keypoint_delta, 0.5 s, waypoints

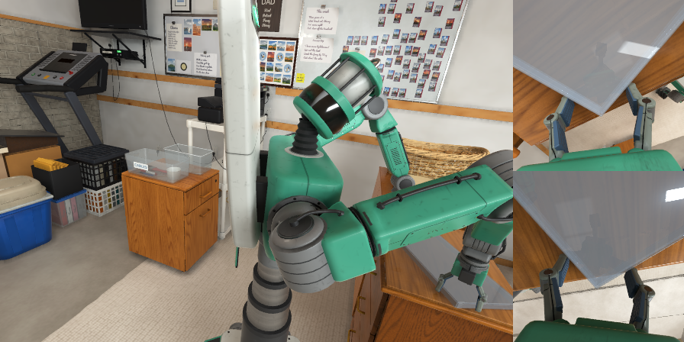R 654 576 620, 7 100 5, 71 -2 -70, 85. L 637 577 986, 7 100 -5, -66 1 -75, 80. Base. Camera 1380, 3 34 94, 100 -9 0

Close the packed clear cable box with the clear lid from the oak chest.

R472358493522498487479502525 L495359470511498517489501472 B500500500
